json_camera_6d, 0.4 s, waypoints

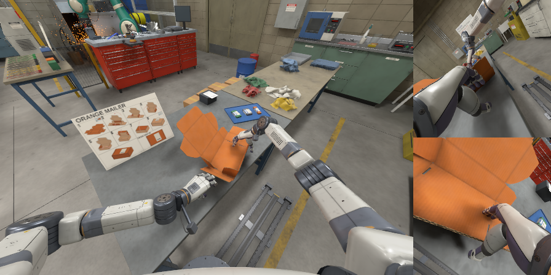R 220 62 837, 9 78 61, -81 -30 50, 96, tips 15 -8 123, 21 106 124, 4 108 125, -13 107 122, -28 105 102. L 11 233 615, 35 39 85, -64 76 -9, 47, tips 15 -16 124, 21 -78 125, 4 -78 125, -12 -78 122, -28 -80 109. Base. Head -2 45. Camera 1459, 0 -71 -70
{"right": {"position": [0.220, 0.062, 0.837], "rotation": [-0.574, 0.545, -0.611, -0.814, -0.297, 0.499], "gripper": 0.096, "thumb": [0.015, -0.008, 0.123], "index": [0.021, 0.106, 0.124], "middle": [0.004, 0.108, 0.125], "ring": [-0.013, 0.107, 0.122], "little": [-0.028, 0.105, 0.102]}, "left": {"position": [0.011, 0.233, 0.615], "rotation": [0.686, 0.514, -0.514, -0.639, 0.764, -0.089], "gripper": 0.047, "thumb": [0.015, -0.016, 0.124], "index": [0.021, -0.078, 0.125], "middle": [0.004, -0.078, 0.125], "ring": [-0.012, -0.078, 0.122], "little": [-0.028, -0.080, 0.109]}, "base": [0.000, 0.000, 0.000], "head": [-0.043, 0.782]}

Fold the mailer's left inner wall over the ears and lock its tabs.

{"right": {"position": [0.221, 0.068, 0.842], "rotation": [-0.574, 0.539, -0.617, -0.813, -0.284, 0.508], "gripper": 0.096, "thumb": [0.016, -0.008, 0.124], "index": [0.021, 0.106, 0.124], "middle": [0.004, 0.108, 0.125], "ring": [-0.013, 0.107, 0.122], "little": [-0.029, 0.104, 0.102]}, "left": {"position": [0.035, 0.183, 0.615], "rotation": [0.816, 0.410, -0.408, -0.477, 0.876, -0.073], "gripper": 0.047, "thumb": [0.015, -0.016, 0.124], "index": [0.021, -0.078, 0.125], "middle": [0.004, -0.078, 0.125], "ring": [-0.012, -0.078, 0.122], "little": [-0.027, -0.080, 0.109]}, "base": [0.000, 0.000, 0.000], "head": [-0.043, 0.782]}
